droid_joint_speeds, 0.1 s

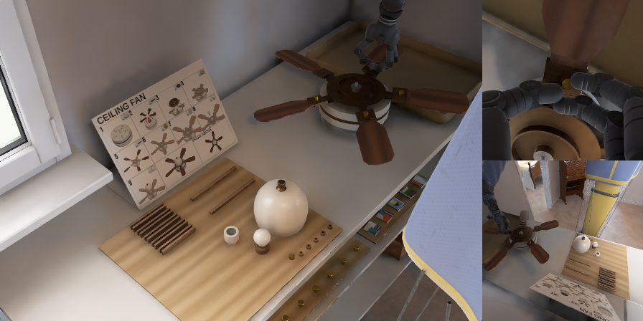R joints 88 43 -122 64 -51 13 -99, 923 -526 928, 13 6 -99, -81 -57 -14, 0, tips 0 -11 157, 15 19 162, -15 -1 155. Torso joints 916. Base. Camera -250 747 1996, 64 -39 -66, -55 -84 -3

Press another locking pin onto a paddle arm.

[0.00, -0.09, -0.04, -0.06, -0.09, -0.02, 0.02, 1.00, 0.000, 0.000, 0.000, 0.000, 0.000, 0.000, 0.000, 0.000, 0.000, 0.000, 0.000, 0.000, 0.00]
